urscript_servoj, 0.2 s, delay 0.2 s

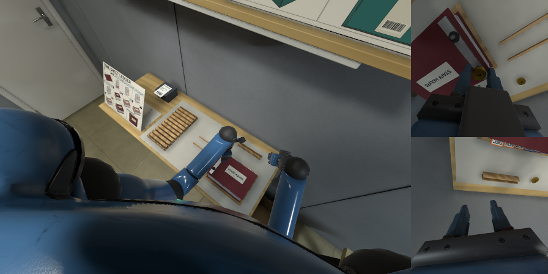R joints 0 -12 130 0 -86 0, 461 -217 208, 54 0 -84, 0 100 0, 44. L joints -28 9 97 0 -106 142, 439 25 114, 0 0 -100, 91 41 0, 35. Torso joints 797. Base. Head 17 60. Camera 95 19 887, 48 14 -86, 29 -96 0
servoj([0.0039, -0.2045, 2.2680, 0.0008, -1.4930, -0.0084]) # right
rq_move(135) # right
servoj([-0.4885, 0.1493, 1.6927, -0.0003, -1.8442, 2.4866]) # left
rq_move(160) # left
set_torso([0.797])
set_base([0.000, 0.000, 0.0000])
set_head([0.2905, 1.0415])

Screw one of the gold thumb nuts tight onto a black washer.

servoj([-0.4897, 0.1483, 1.6923, 0.0005, -1.8434, 2.6748]) # left
rq_move(255) # left
